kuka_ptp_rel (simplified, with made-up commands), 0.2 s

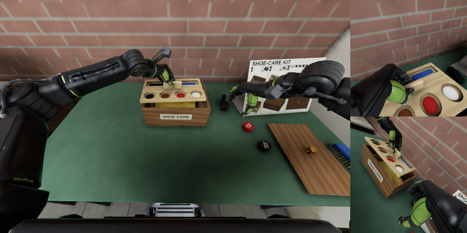R joints 90 77 -76 124 -97 60 -153, 440 -245 201, 7 12 -99, 90 42 11, 70, tips 15 4 124, 21 89 126, 4 89 125, -13 90 122, -28 92 108. L joints 91 33 -84 94 63 -52 77, 595 11 206, 7 -51 -86, -99 3 -10, 8, tips 15 -35 124, 21 -59 126, 5 -57 126, -13 -56 122, -27 -55 109. Torso joints 361. Base. Head 0 49. Camera 101 -2 527, 66 0 -75, 0 -100 0

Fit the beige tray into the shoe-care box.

R: GRIP(69.9)
L: PTP_REL {A1 -1.10, A2 -1.25, A3 -0.22, A4 -1.00, A5 0.03, A6 1.14, A7 -1.34}
L: GRIP(0.0)
